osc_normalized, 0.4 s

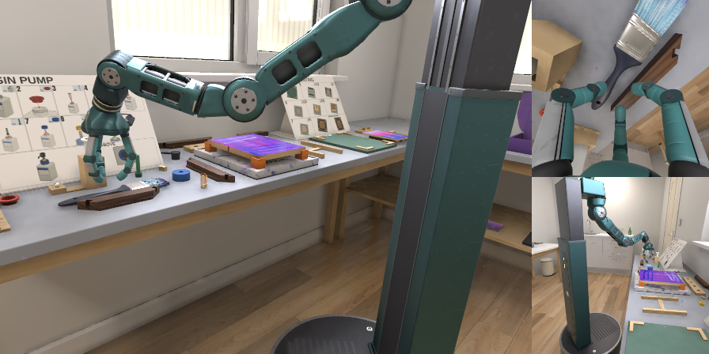R 658 10 821, 1 11 -99, -73 67 7, 41, tips 0 -32 153, 24 14 153, -23 14 153. Base. Camera 291 794 1086, 0 -95 -31, -100 -1 5

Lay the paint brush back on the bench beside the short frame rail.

[-0.043, 0.039, 0.372, 0.000, 0.000, 0.000, 0.05, 0.000, -0.043, 0.002, 0.038, 0.024, 0.001, -0.038, 0.022, 0.000, 0.000, 0.000, 0.000]
